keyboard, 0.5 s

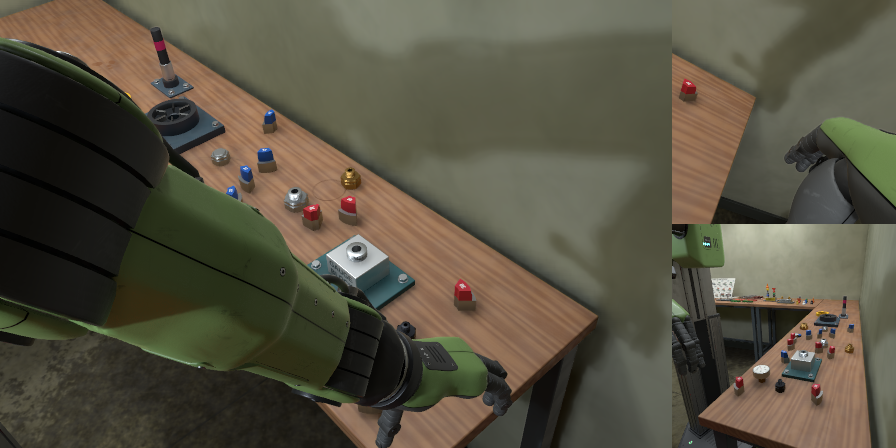R 50 567 341, 0 100 0, 90 0 43, 96, tips 15 -12 123, 21 106 124, 4 106 125, -13 107 122. Camera 1598, -6 66 75, 100 9 0

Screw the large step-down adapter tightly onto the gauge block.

> x22 index -5 0 0 middle 2 -61 -38 ring 2 -66 -33
